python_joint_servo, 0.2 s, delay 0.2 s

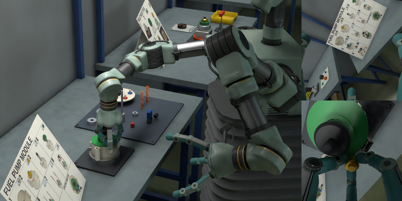R joints 81 8 -87 68 -133 108 54, 569 -13 90, -1 -1 -100, -87 49 1, 17, tips 0 -16 145, 14 8 146, -15 8 146. L joints 135 25 108 117 40 133 36, 389 481 330, 82 -43 -37, -56 -72 -41, 142, tips 0 82 147, 71 -41 147, -71 -41 147. Torso joints 382. Base. Camera 575 1543 1062, -9 -89 -46, -100 9 2
right.servo_j([1.417, 0.136, -1.523, 1.179, -2.322, 1.885, 0.947])
right.gripper.move(0.017)
right.move_thumb(0.000, -0.016, 0.145)
right.move_index(0.014, 0.008, 0.146)
right.move_middle(-0.015, 0.008, 0.146)
left.servo_j([2.360, 0.445, 1.887, 2.042, 0.699, 2.319, 0.623])
left.gripper.move(0.142)
left.move_thumb(0.000, 0.082, 0.147)
left.move_index(0.071, -0.041, 0.147)
left.move_middle(-0.071, -0.041, 0.147)
torso.move(0.382)
base.move(0.000, 0.000, 0.000)

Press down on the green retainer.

right.servo_j([1.426, 0.141, -1.521, 1.194, -2.320, 1.894, 0.952])
right.gripper.move(0.002)
right.move_thumb(0.000, 0.003, 0.135)
right.move_index(-0.012, -0.007, 0.128)
right.move_middle(0.010, -0.006, 0.129)
left.servo_j([2.366, 0.448, 1.884, 2.045, 0.695, 2.317, 0.619])
